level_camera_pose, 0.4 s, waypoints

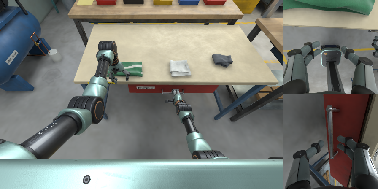R 238 801 490, 0 61 79, 0 -79 61, 34, tips 0 -26 146, 12 25 146, -12 25 147. L -130 631 502, 13 99 -2, 99 -13 0, 54, tips 0 36 145, 12 -35 146, -12 -35 147. Base. Head 0 58. Camera 1509, 0 85 53, 100 0 0
R560700372500561579500421561034t500500500i500500500m500500500 L467658375513599498599487500054t500500500i500500500m500500500 B500500500 E500500

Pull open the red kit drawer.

R559706380500562579500421562034
